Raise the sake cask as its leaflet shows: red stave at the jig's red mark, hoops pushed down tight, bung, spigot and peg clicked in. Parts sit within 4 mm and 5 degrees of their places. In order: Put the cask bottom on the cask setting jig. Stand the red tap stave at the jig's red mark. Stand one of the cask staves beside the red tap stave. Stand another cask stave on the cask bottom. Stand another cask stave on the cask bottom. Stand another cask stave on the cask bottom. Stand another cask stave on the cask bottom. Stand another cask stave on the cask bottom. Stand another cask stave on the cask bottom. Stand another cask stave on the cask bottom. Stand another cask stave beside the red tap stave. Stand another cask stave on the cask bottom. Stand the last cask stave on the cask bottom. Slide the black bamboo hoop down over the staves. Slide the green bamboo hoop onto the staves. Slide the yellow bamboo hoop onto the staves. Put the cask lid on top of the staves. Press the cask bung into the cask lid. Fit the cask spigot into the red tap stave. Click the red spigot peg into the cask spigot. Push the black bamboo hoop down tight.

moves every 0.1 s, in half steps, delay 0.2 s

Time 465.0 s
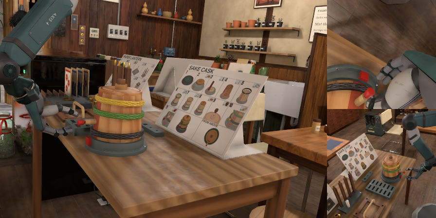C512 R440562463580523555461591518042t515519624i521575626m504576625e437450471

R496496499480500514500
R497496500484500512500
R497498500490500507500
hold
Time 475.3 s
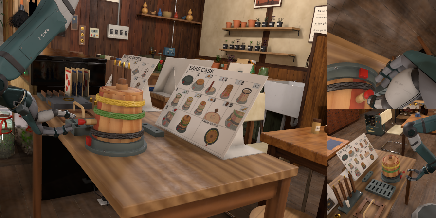C512 R439562462584507554468587538029t515524624i521569625m504569625e435462470

R513500507496500499500
R513500507497500497500
R511500506
R508500506497500500500
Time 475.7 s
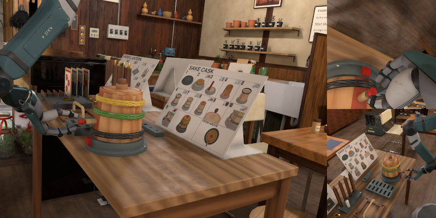C512 R442563464584507554470588536029t515524624i521569625m504569625e436460470

R506500503
hold
R500500500
hold
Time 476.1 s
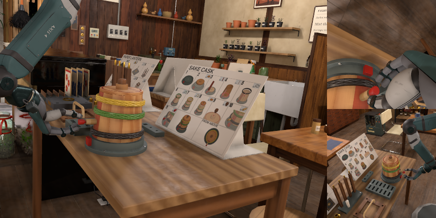C512 R443563465584508554470589534029t515524624i521569625m504569625e437458470

Rt500504500i500495500m500495500
hold
Rt500504500i500495500m500495500
Rt500503500i500495500m500495500
Rt500503500i500495500m500495500
Rt500503500i500495500m500495500
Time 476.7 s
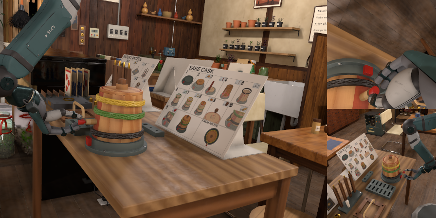C512 R443563465584508554470589534020t515528624i521563625m504564625e437458470

Rt500504500i500495500m500495500
Rt500504500i500495500m500495500
Rt500499500i500499500m500495500
Rm500495500
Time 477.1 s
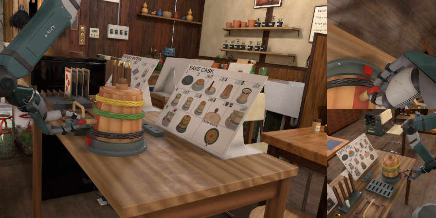C512 R443563465584508554470589534012t515531624i521558626m504558625e437458470

Rt500501500i500498499m500497500
Rt500509498i499493498m500499499
hold
Rm500499499
